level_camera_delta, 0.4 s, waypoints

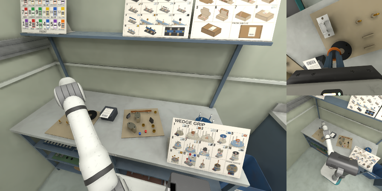R -495 607 662, 1 100 0, -88 1 47, 9. Base. Head -77 36. Camera 780, 0 59 81, 100 0 0

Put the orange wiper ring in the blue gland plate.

R501500500500500500505 B414500501
